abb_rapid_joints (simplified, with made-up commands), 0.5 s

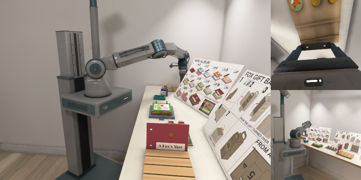R joints -37 72 61 58 -59 75 66, 394 601 53, 2 5 -100, -35 93 4, 99. Torso joints 480. Base. Camera 791 -773 370, -50 83 -26, 86 52 0
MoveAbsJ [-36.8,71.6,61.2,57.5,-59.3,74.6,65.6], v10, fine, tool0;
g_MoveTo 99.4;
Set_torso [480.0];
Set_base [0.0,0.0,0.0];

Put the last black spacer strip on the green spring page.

MoveAbsJ [-16.6,48.6,61.4,101.2,-69.2,43.4,107.9], v400, fine, tool0;
g_MoveTo 89.6;
